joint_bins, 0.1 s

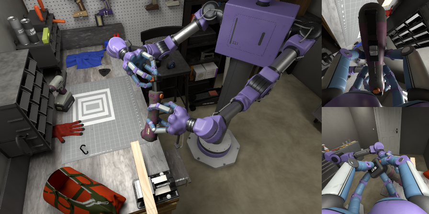R joints 38 36 82 -101 107 -126, 658 -270 365, 21 97 -13, 52 -23 -83, 34, tips 0 -19 176, 35 0 178, 0 35 178, -34 0 178. L joints 59 -17 37 -143 94 -9, 750 -210 236, 0 -97 -24, 99 4 -15, 62, tips 0 42 177, 38 -7 176, 2 -40 177, -38 6 176. Camera 1254 137 948, -58 -35 -74, -53 85 1

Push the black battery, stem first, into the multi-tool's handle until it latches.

128 129 132 124 127 132 26 128 128 128 128 128 128 128 128 128 128 128 128 128 128 128 128 128 128 61 128 128 128 128 128 128 128 128 128 128 128 128
